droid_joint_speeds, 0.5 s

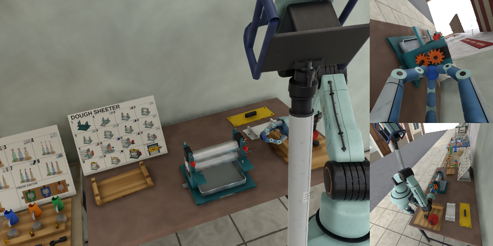R joints 27 46 99 60 98 -106, 410 9 152, -7 99 -15, 78 15 60, 20, tips 0 -16 145, 17 10 146, -17 9 145. Torso joints 251. Base. Camera -491 597 978, 80 -21 -57, -31 -95 -10

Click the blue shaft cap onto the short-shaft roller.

[-0.04, 0.09, 0.11, 0.20, 0.10, -0.20, 0.84, 0.000, 0.000, 0.000, -0.002, 0.001, -0.002, 0.000, 0.003, 0.000, 0.000, 0.000, 0.000, 0.000]
